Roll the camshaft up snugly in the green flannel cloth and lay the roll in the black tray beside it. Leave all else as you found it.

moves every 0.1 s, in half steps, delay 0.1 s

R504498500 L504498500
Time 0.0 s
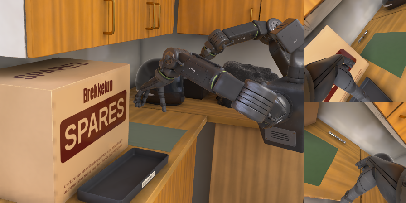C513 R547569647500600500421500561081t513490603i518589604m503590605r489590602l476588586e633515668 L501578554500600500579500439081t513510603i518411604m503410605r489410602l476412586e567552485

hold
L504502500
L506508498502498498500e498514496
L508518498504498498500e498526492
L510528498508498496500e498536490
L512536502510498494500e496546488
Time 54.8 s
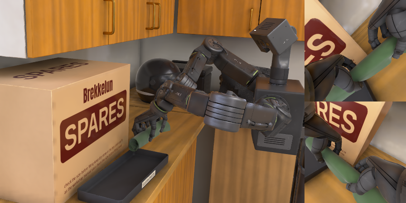C513 R503606574494594467402500518028t515517604i520560605m505555605r492536547l482535543e562539648 L494607551500600500592501460025t512481604i520444606m505444606r492464547l482465542e550560474

R471496369e447582406 L471498369t502479494
R471496369t501535487e449602406 L471498369
R474496377e461600403 L474498377t503480495
R481496413m499487494e475574425 L483498411
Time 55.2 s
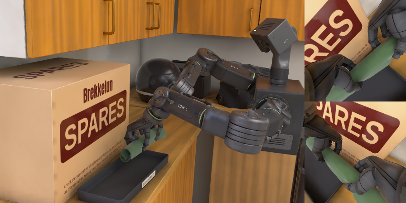C513 R498606553495594467402501518028t515517604i520560605m505555605r492536547l482535543e554552633 L488607529500600500592500461024t511481604i520444606m505444606r492464547l482465542e561569465

R492496452t501534487 L492496452
Ri497481494 Lt503481495
Rt501534488 Li499511497m500509497
Lt502482496
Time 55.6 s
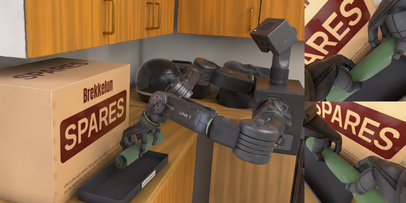C513 R497607546494594467402500518028t515517604i520560605m504555605r492536547l482535543e553557627 L487607523500600500592500461024t511481604i520444606m505444606r492464547l482465542e564572463

R502496502i499480494 L502496500
Li498510497
Lt502483496 B500504500
Lt502484496m500508497 B500514500
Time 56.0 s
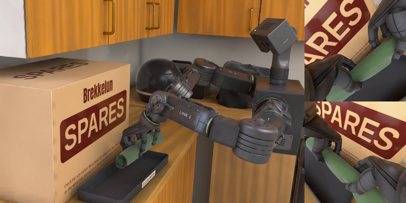C513 R497607546494594467402500518028t515517604i520560605m504554605r492536547l482535543e552557627 L487607523500600500592500461025t512482605i520444606m505444606r492464547l482465542e564572463

Ri497481495 B501528499
B502540498
Lt502482496m499509497 B502545498
Rt501533489 Lt502481495i499511497m499509496 B501541499
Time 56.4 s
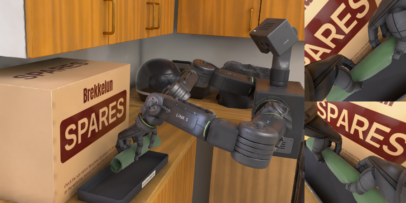C513 R492607532494594467402500518028t515517604i519559606m504555605r492536547l482535543e548557613 L482607509500600500592500460024t512481604i520444606m506444606r492464547l482465542e559572449

Rt501531490i499482495m501488495 Lt503480495m499510496 B501531499
Rt500528492i499483496m501489496 B500517500
Rt500527492i499484496m500490496
Rt500526493
